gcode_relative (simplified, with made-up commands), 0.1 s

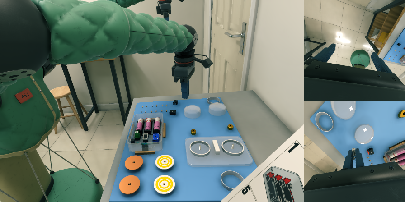R 807 -50 69, 0 0 -100, -38 -93 0, 9. L 762 340 258, 0 0 -100, 0 -100 0, 110. Base. Camera 738 -692 402, -9 87 -48, 99 4 -11

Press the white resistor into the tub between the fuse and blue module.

T1 G91 G1 X-17.5 Y-21.3 Z0.5 A-0.1 B0.0 C12.1 S0.0
